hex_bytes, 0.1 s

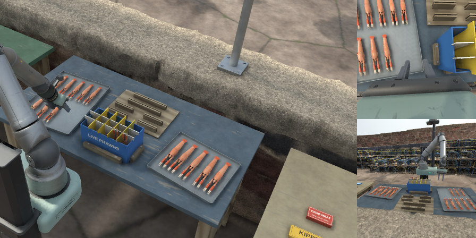R -408 1264 1411, 29 88 37, 90 -12 -43, 36. Base. Camera 1401, 7 67 74, 99 -11 0

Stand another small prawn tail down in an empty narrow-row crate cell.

7C471384D8478D380FAD0800800800
